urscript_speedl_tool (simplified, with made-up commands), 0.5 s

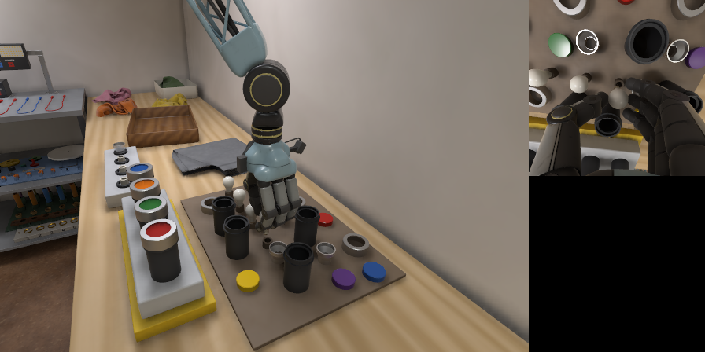R 10 378 546, 1 100 1, 56 0 -83, 31, tips 0 -26 175, 30 23 177, 0 28 178, -30 23 177. Camera 1279, 1 46 89, 100 -2 0

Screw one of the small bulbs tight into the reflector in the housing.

speedl(in_tool([-0.050, -0.188, -0.162, 0.00, -0.01, -0.49]), a=5)
rq_move(228)
set_thumb([0.000, -0.008, 0.003])
set_index([0.000, 0.003, 0.002])
set_middle([0.000, 0.004, 0.001])
set_ring([0.000, 0.003, 0.002])
